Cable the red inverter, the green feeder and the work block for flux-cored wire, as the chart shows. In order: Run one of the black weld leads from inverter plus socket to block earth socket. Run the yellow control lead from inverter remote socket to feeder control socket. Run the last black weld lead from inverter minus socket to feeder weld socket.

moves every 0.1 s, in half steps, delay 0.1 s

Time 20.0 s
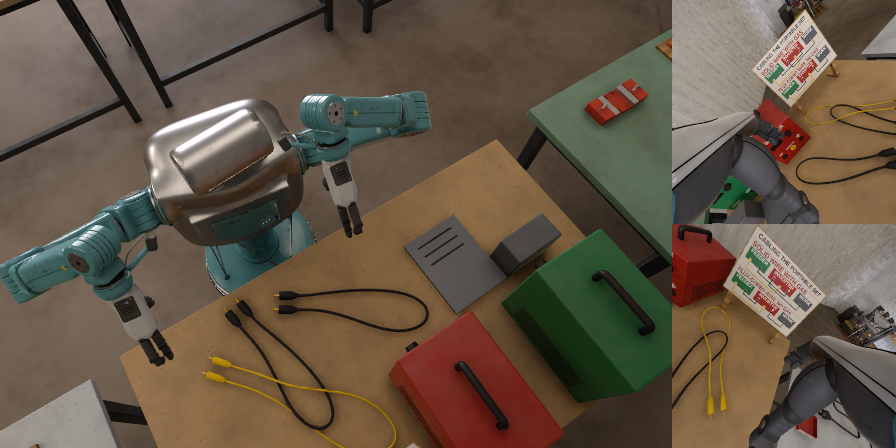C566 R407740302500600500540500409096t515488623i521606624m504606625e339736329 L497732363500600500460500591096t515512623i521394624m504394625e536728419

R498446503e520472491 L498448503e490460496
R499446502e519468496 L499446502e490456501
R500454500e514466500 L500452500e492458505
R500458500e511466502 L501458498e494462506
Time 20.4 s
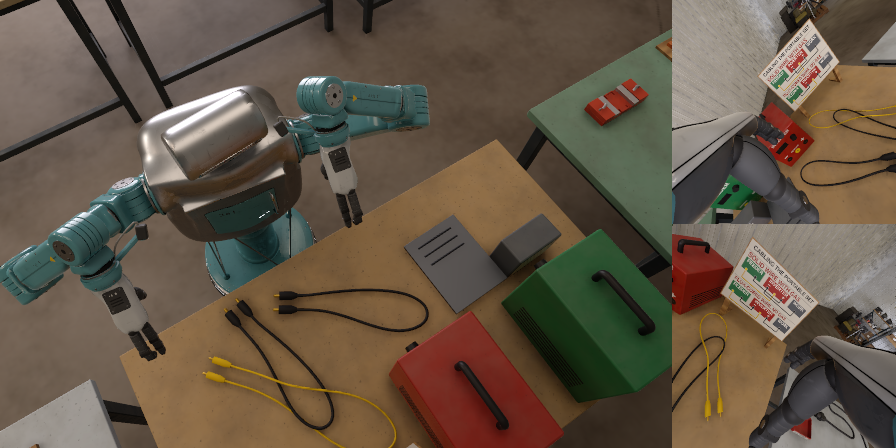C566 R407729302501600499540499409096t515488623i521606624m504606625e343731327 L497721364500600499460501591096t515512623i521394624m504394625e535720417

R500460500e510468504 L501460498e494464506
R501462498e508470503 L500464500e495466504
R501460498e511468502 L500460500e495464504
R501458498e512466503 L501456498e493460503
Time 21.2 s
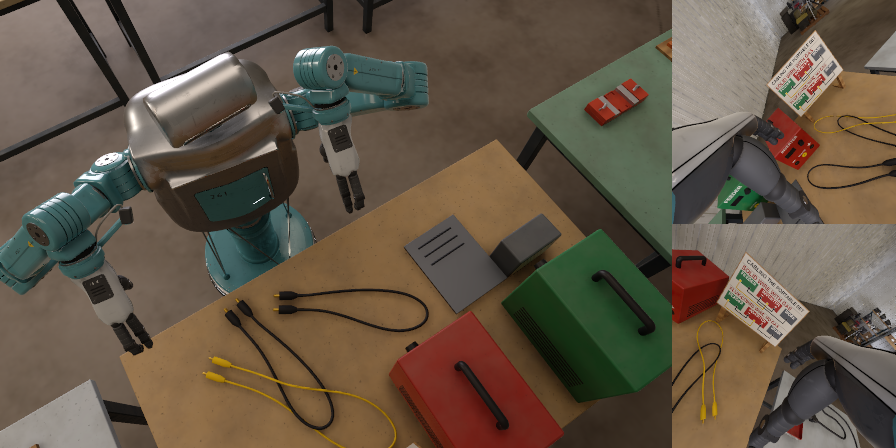C566 R407712302500600500540499409096t515488623i521606624m504606625e347717328 L497704363500600499460501591096t515512623i521394624m504394625e532704419

R502480497502500501500e501476503 L500480496502500501500e501474503
R502494497
L502500497
hold
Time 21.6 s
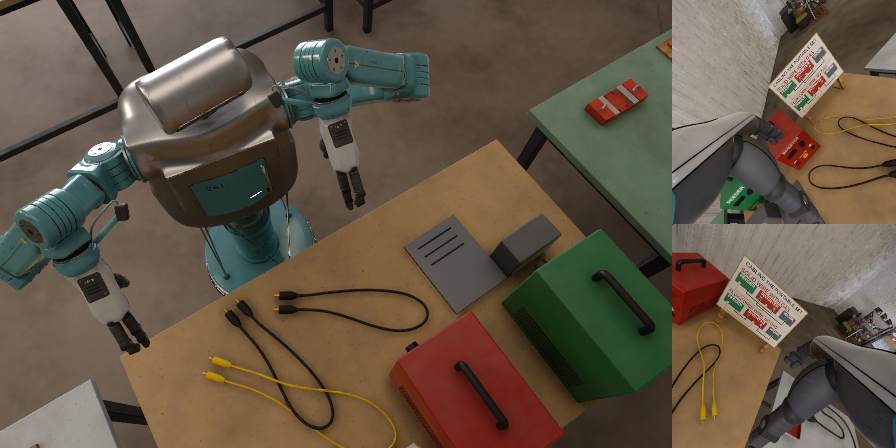C566 R407709301500600500540500409096t515488623i521606624m504606625e348712328 L497701363500600500460500591096t515512623i521394624m504394625e532699419

hold
hold
hold
B500502497
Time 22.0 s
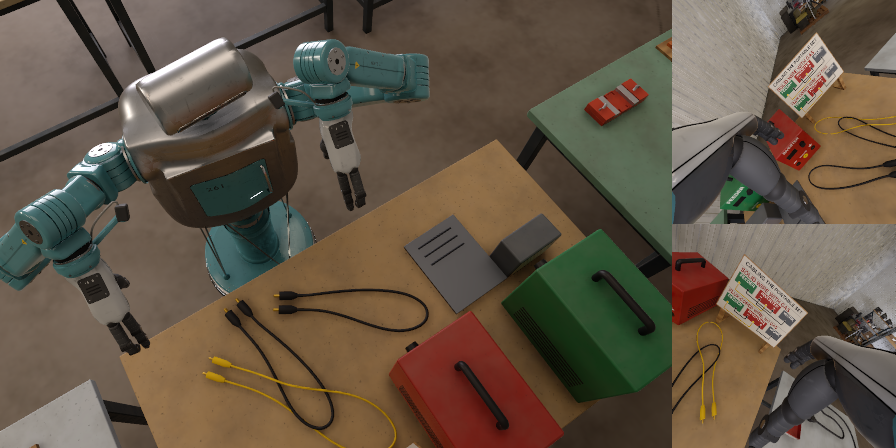C566 R407708301500600500540500409096t515488623i521606624m504606625e348713328 L497701363500600500460500591096t515512623i521394624m504394625e532699419

B498506489
B497513479
B496519468
B495525458
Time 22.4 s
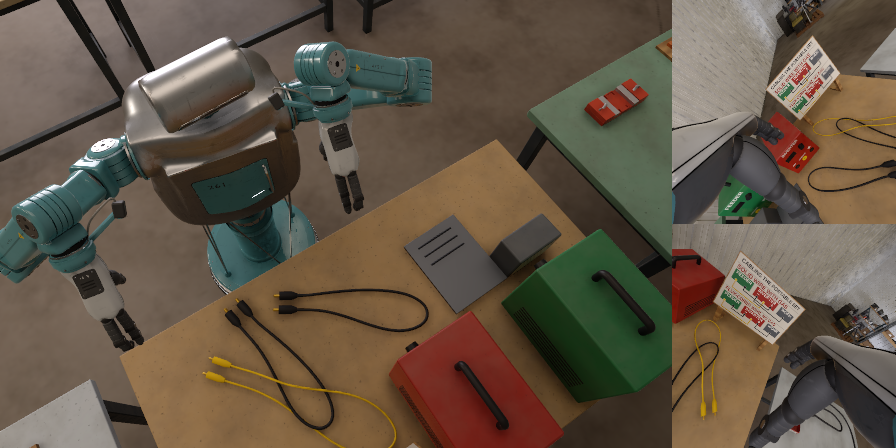C566 R404708304500600500536500407096t515488623i521606624m504606625e346713332 L497701361500600500464500593096t515512623i521394624m504394625e533699417

B493531449
B493536441
B492540435
B492543430
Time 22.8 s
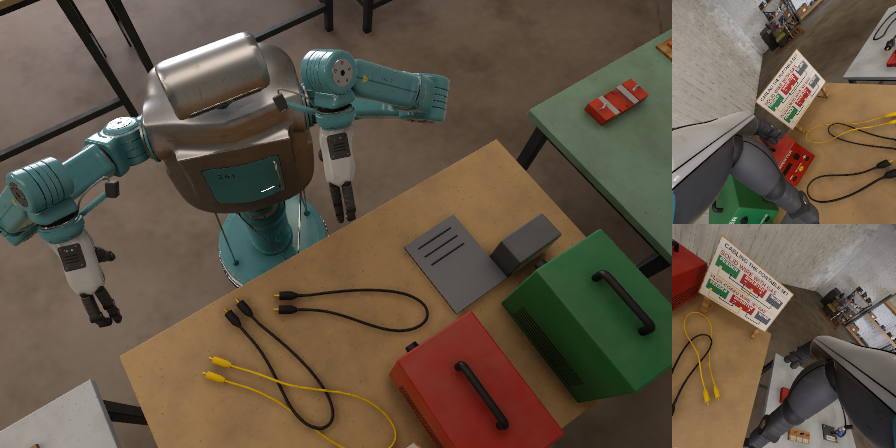C566 R394708315500600500521500402096t515488623i521606624m504606625e342713351 L495700356500600500479500598096t515512623i521394624m504394625e540699406

B492545425
B492546422
B492547421
B492547422
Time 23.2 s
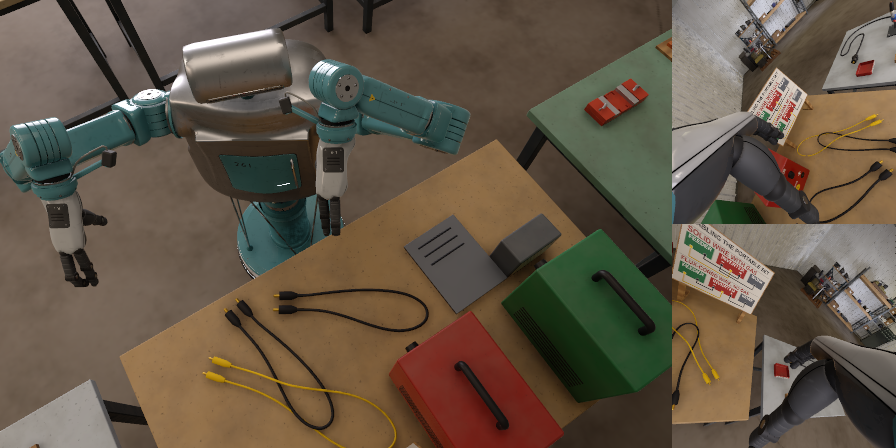C566 R384708333500600500498500400096t515488623i521606624m504606625e342713379 L492701350500600500502500600096t515512623i521394624m504394625e547699389

B492546423
B492544426
B492542431
B493538438
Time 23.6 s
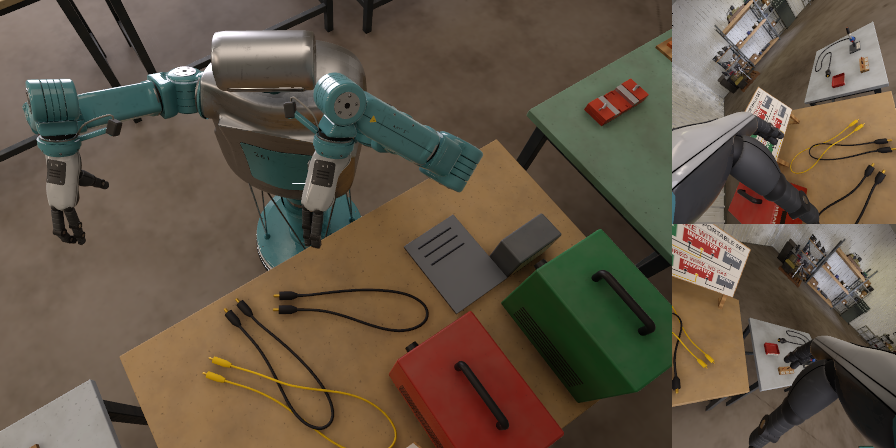C566 R379708353500600500475500403096t515488623i521606624m504606625e348713408 L487701345500600500525500597096t515512623i521394624m504394625e549699370

B494533445
B494528453
B495522462
B496516472
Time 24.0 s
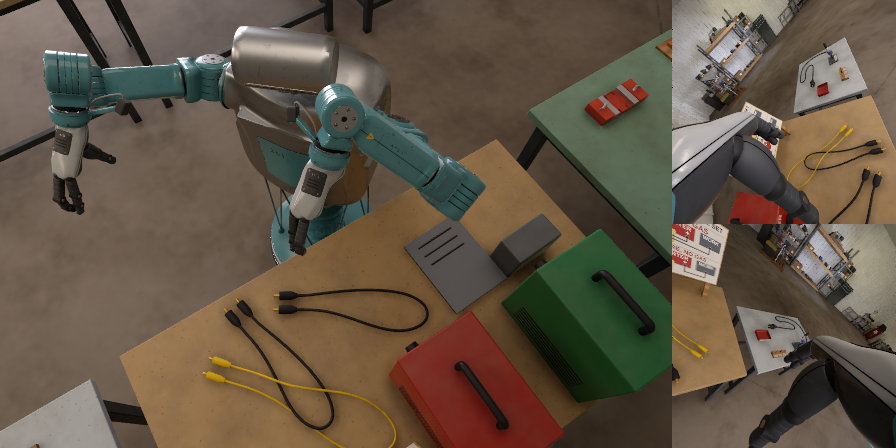C566 R377708367500600500459500409096t515488623i521606624m504606625e356713428 L483701341500600500541500591096t515512623i521394624m504394625e548699355

B498510483
hold
hold
hold
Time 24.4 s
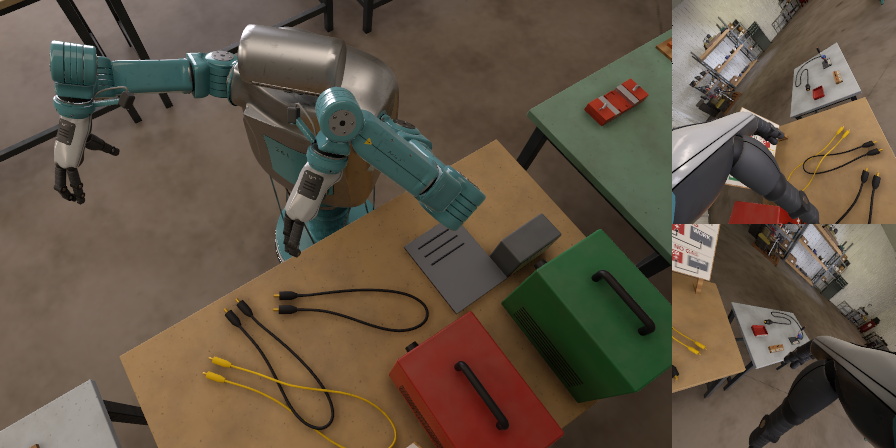C566 R377708371500600500456500410096t515488623i521606624m504606625e360713434 L482701341500600500544500590096t515512623i521394624m504394625e548699351

hold
hold
hold
hold
R511520497501498503500t500502501i500498501m500497500e495504508 L496524500498508499500t500498501i500502501m500503500e515508498
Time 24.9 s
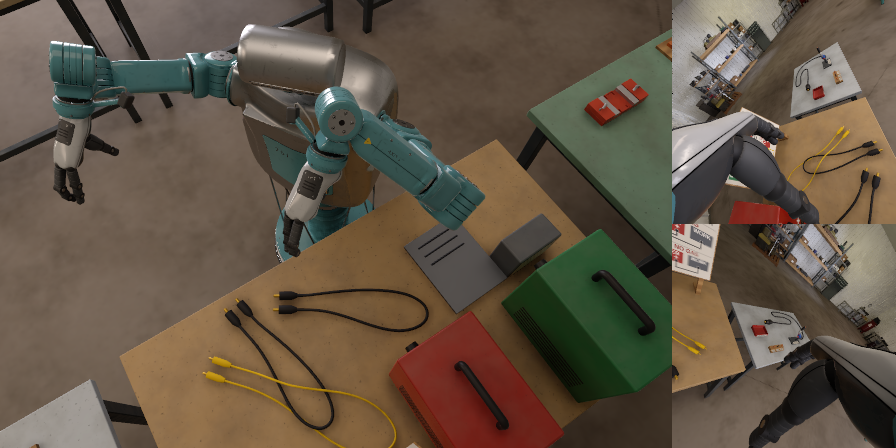C566 R377708371500600500456500410096t515488623i521606624m504606625e360713434 L482701341500600500544500590096t515512623i521394624m504394625e547699351

R526544493500494504500t500508501i500492501m500492500e490508515 L491550499498516499500t500492501i500508501m500508500e531518496
R540568490500490507500t500511501i500489501m500488500e486510522 L488578497498524499500t500489501i500511501m500512500e544528494
R548584488501488510500t500512500i500487500m500488500e488508523 L484594495497530498500t500488500i500513500m500512500e542540489
R552592485501488510500t500512500i500489500m500488500e489516510 L482604495497534498500t500488500i500511500m500512500
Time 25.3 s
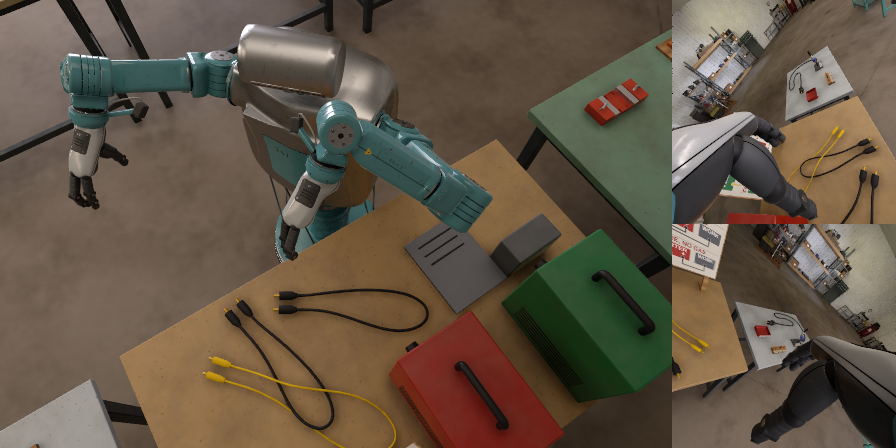C566 R382716369497600500459499409088t515495624i521597626m504599625e358714436 L480710340501600499553501585088t515505624i521403626m504401625e553702350

R553594484501488510500t500512500i500489500m500488500e493524493 L482606495497534498500t500488500i500511500m500512500
R553594484501488510500t500514500i500488500m500488500e497528479 L482606495496534500500t500486500i500512500m500512500
R553594486501488510500t500513500i500489500m500488500e499528476 L482606495496534500500t500487500i500511500m500512500e518568478
R553592486501486510500t500511500i500488500m500488500 L481604497497534498500t500489500i500512500m500512500
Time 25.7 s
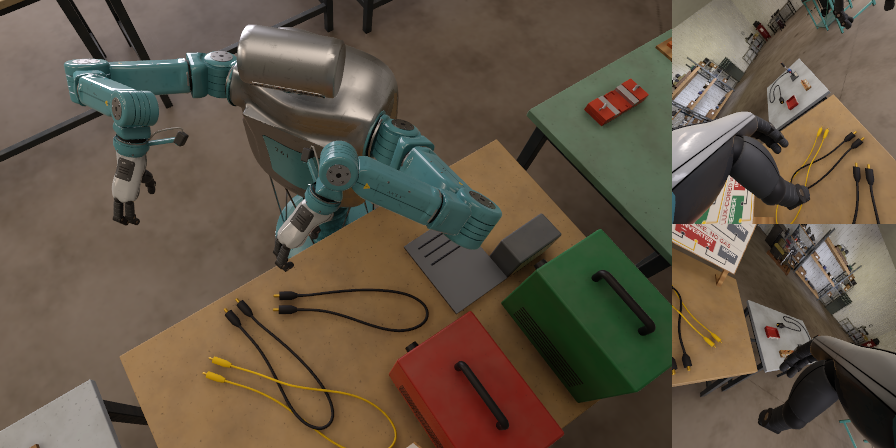C566 R393736366488599500467496406058t515510624i521583626m504583625e357718436 L476732339502600495572502569058t515490624i521417626m504417625e559714346

R553592486502486508500t500508500i500495500m500495500 L481604497497534498500t500492500i500505500m500505500
R552592485502488508500t500502500i500496500m500495500 L482604495496534500500t500498500i500504500m500505500
R553592486499488509500t500502500i500498500 L482606495494534498500t500498500i500502500m500502500
R553592486499486509500t500505499i500493499m500496499 L482604495495534497500t500495499i500507499m500504499
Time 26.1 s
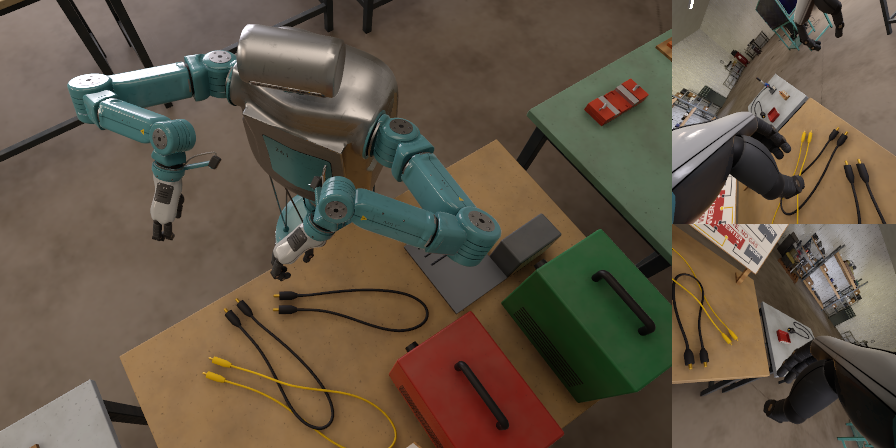C566 R403756364481598499477495403037t515521624i521573626m504574625e358724428 L472754338502600491587503549037t515479624i521427626m504427625e562727343

R552594485501486510500t500501500i500499500m500499500e525532449 L482598495497534498500t500499500i500501500m500501500e507544497
R552594485501488510500e531534446 L485582498496534500500
R555592485500488512500e535538444 L488562497494536501500
R553592486500488512500e539542446 L489544495494536501500
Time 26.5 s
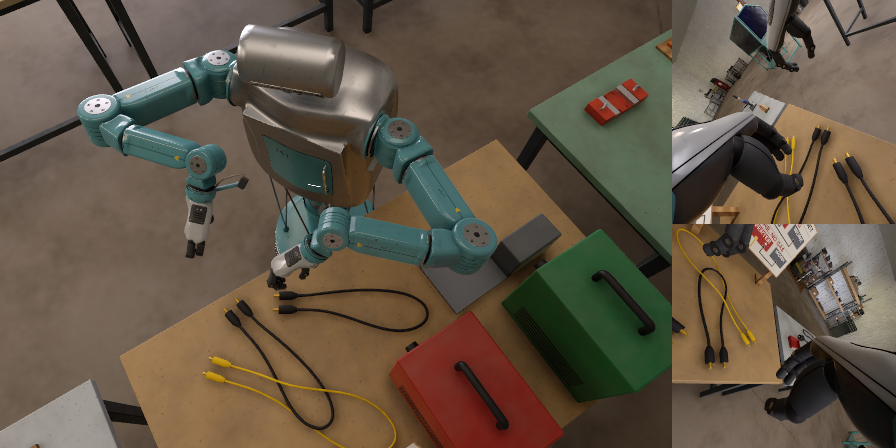C566 R414775361474597497486494401032t515523624i521570625m504571625e363731417 L469774337501599488597502526033t515477624i521430625m504429625e563737342

R553592486501488510500e542544448 L489534495496536502500
R553592486501486510500e544546452 L489526498495536504500
R551590487499486509500e546548458 L490522496495536504500
R542576489500490507500 L490518496494536501500
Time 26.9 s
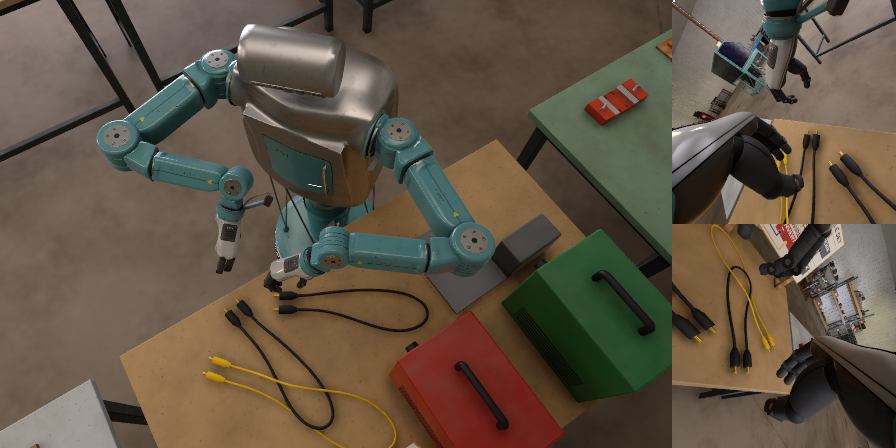C566 R425795358467594495496493400034t515522624i521571626m504571625e373741406 L466782337496599484600504499034t515478624i521429625m504429625e564742342

R531558491500492504500 L492518497494538501500
R517532496 L492516497493538503500
R507510500499498502500 L492518497495536504500
L492518497496536502500
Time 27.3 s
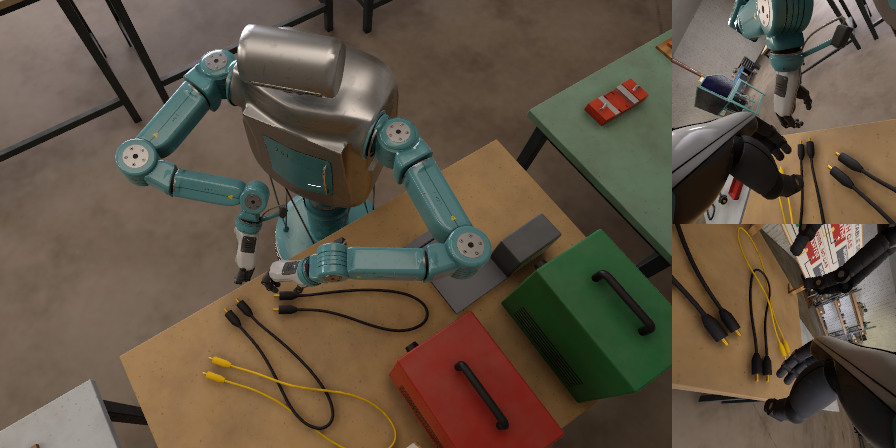C566 R432807356463593493502493400034t515522624i521571626m504571625e379748401 L464786336490598482596505472034t515478624i521429625m504429625e562744341

L492522497496536502500
R498500499 L492524497495538504500
L492526497495538504500
L493528496495536504500
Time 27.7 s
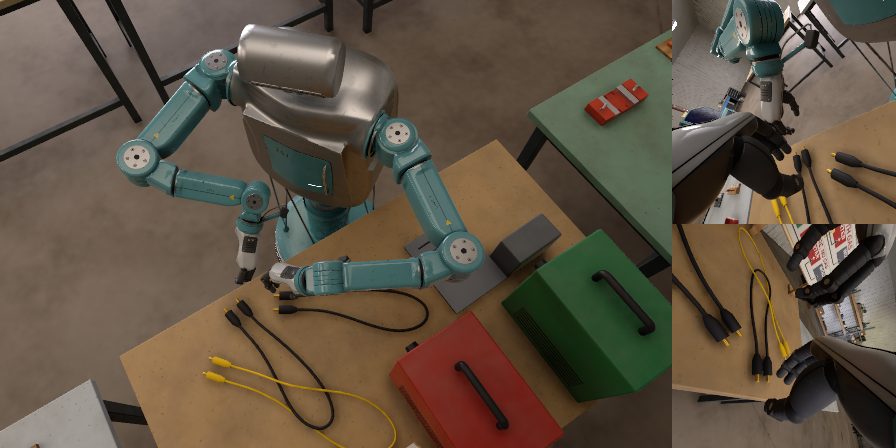C566 R432807356463592493502493400034t515522624i521571626m504571625e380748401 L462791335483597483585506448034t515478624i521429625m504429625e559748340

L495530497495536504500
L495532497497538505500e475516494
L495536497498536503500
L495538497498536503500
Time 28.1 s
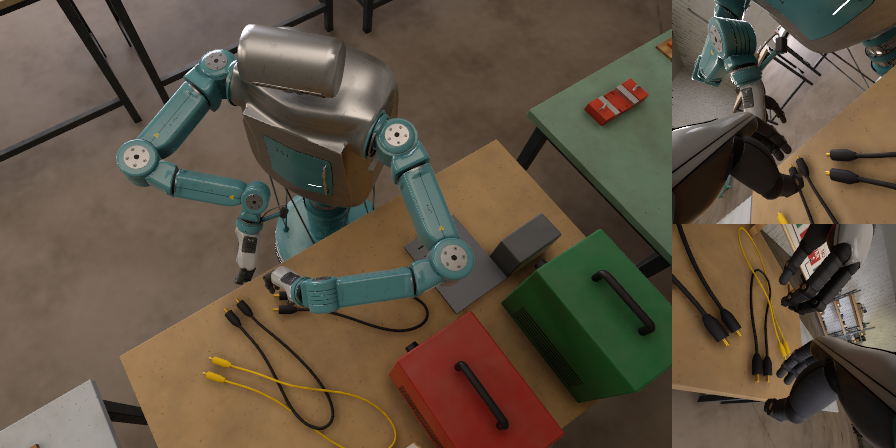C566 R432807356463593493502493400034t515522624i521571626m504571625e380748401 L461797335475596486568507427034t515478624i521429625m504429625e555753339

L497542498497536505500
L497540498498536506500
L497540498498536506500
L495542497497538505500
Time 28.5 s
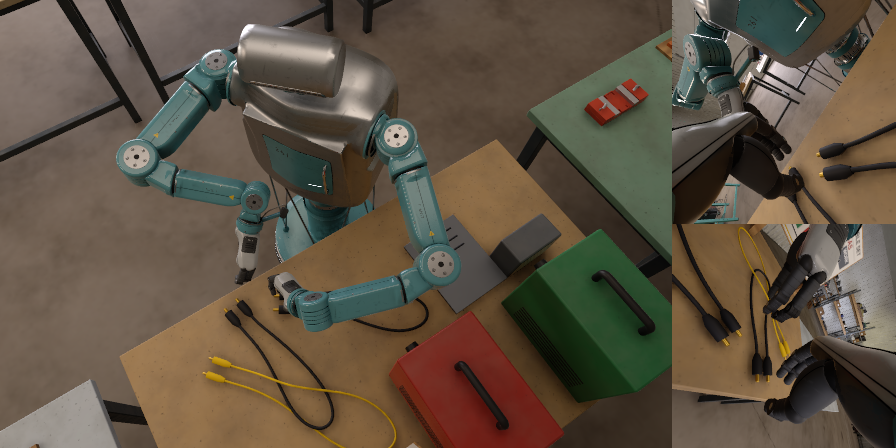C566 R432807356463593493502493400034t515522624i521571626m504571625e380748401 L460805334469595492546508412034t515478624i521429625m504429625e549758338

L496542495497538505500
L496542495498536503500
L495540497498534503500
L497534498498530503500
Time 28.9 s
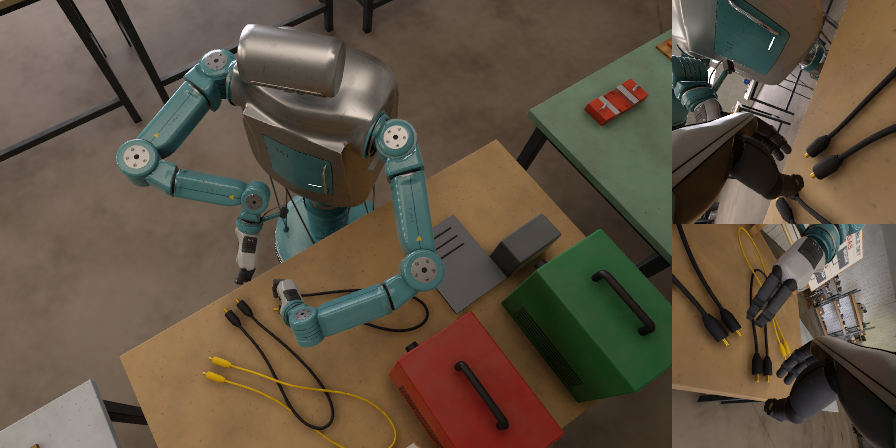C566 R432807356463593493502493400034t515522624i521571626m504571625e380748401 L458814334464593500520508402034t515478624i521429625m504429625e541763338

L497524498498522503500
L499514497499512502500
hold
hold
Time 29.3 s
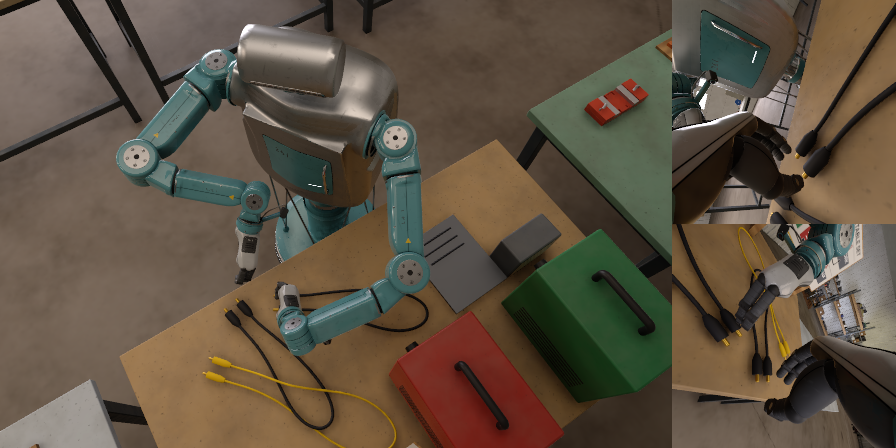C566 R432807356463593493502493400034t515522624i521571626m504571625e380748401 L458819334462592506503507400034t515478624i521429625m504429625e534766338

hold
L513528494514502500500e489512503
L524554489528502501500e474528507
L517556492523502501500
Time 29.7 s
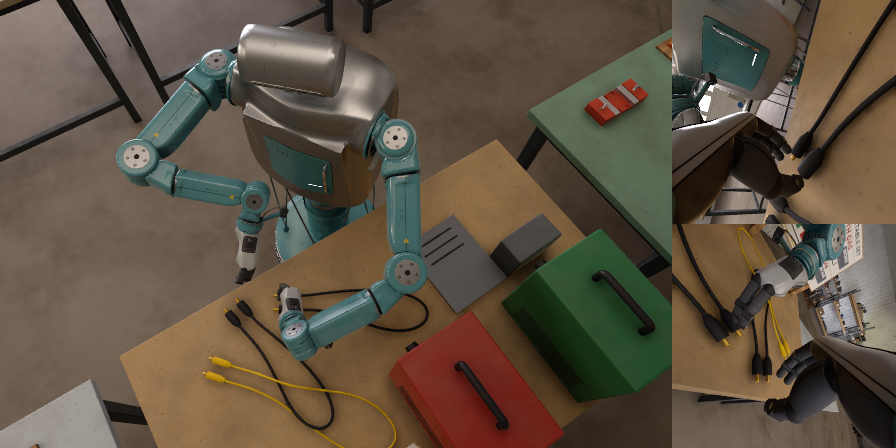C566 R432807356463593493502493400034t515522624i521571626m504571625e380748401 L460823333463592512502514401034t515478624i521429625m504429625e534767338

L507538497
L501520503
L500508500
L500502493
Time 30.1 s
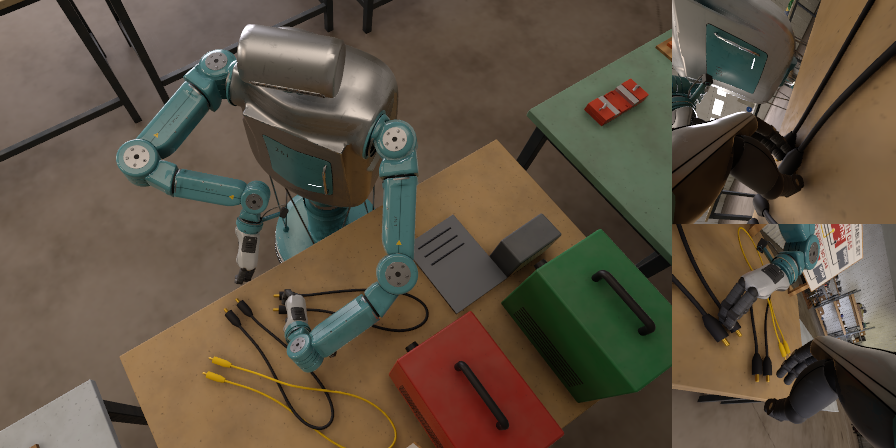C566 R432807356463593493502493400034t515522624i521571626m504571625e380748401 L461830333462591519501521402034t515478624i521429625m504429625e529771340

L500502486
L499502487
hold
L501506503
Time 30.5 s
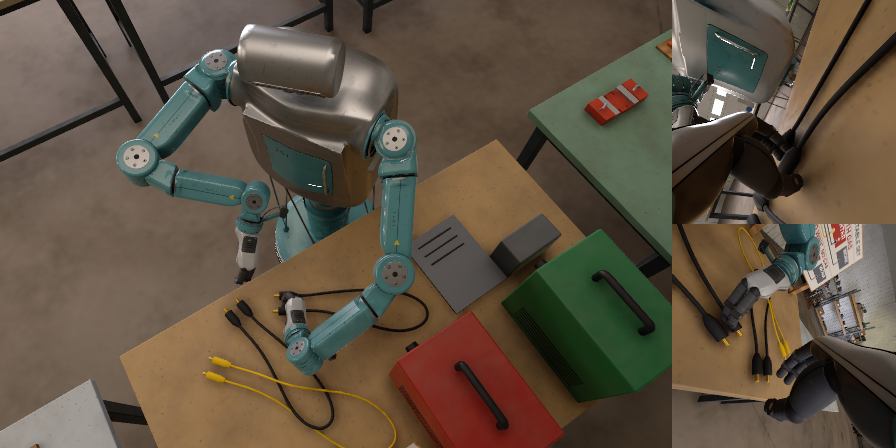C566 R432807356463593493502493400034t515522624i521571626m504571625e380748401 L461830331462591519501521402034t515477624i521427626m504429625e528771340

L501510506
L501512506t501502501i500502500
hold
hold
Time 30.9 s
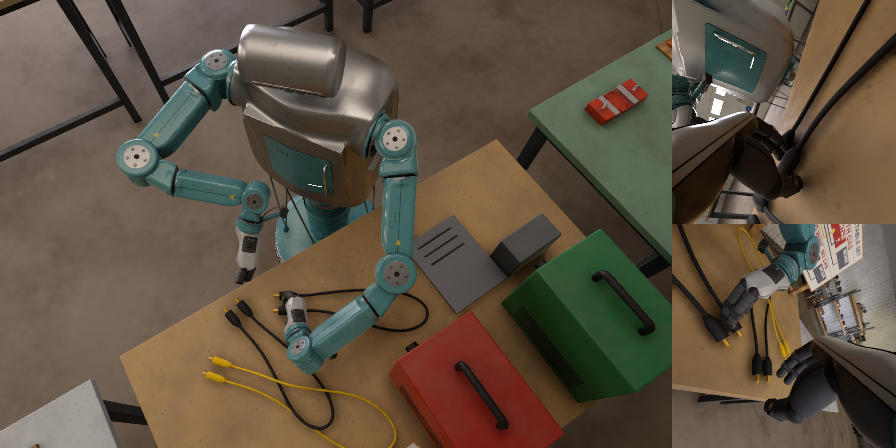C566 R433807356463592492502493400034t515522624i521571626m504571625e380748401 L461830331462591518502520402035t514478624i521428626m504429625e529771340

Li500502499
hold
L499510502497500501500t502495500m500505500
L497510501488500500500i500499500
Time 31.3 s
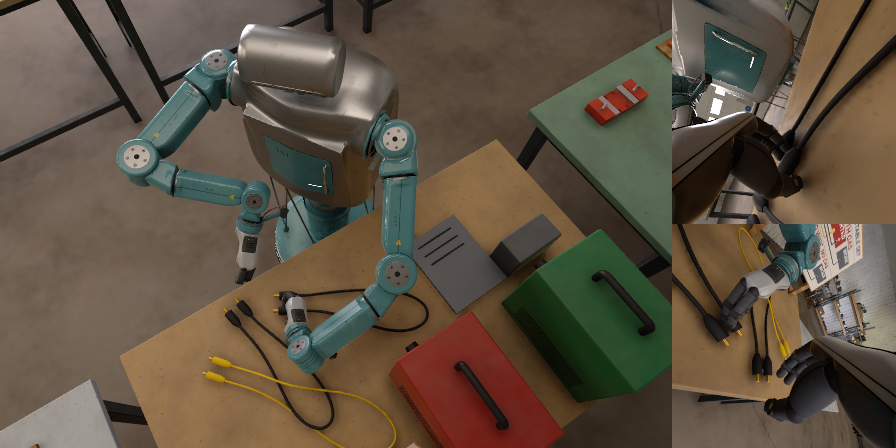C566 R432807356463593493502493400034t515522624i521571626m504571625e380748401 L461830331462591517502519402034t514478625i521429625m504429625e529771340

L498510499484500499500t501495500m500501500
L499508497484500499500t501495500m500499500
L500508496487500499500t501495500
Lt501496500
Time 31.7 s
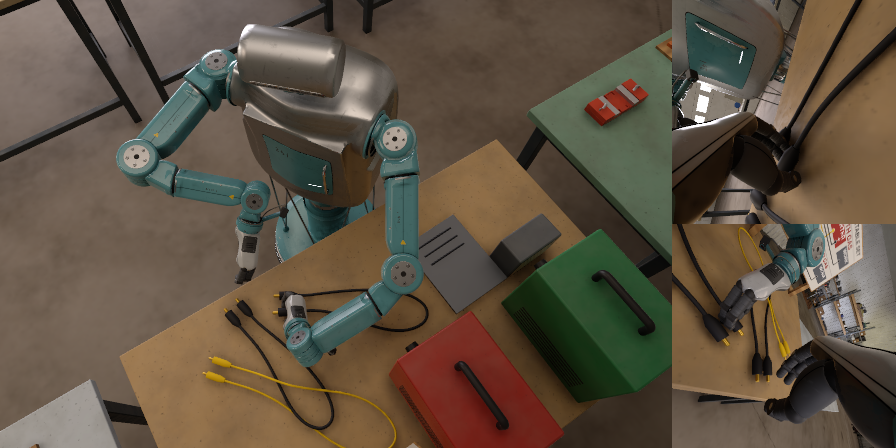C566 R432807356463593493502493400034t515522624i521571626m504571625e380748401 L461831331462592508501509400029t514472624i521427625m504429626e532770339

Lt501496500i500499500
L501504498500500500500t501495500
L501498498
L503486499t500496500
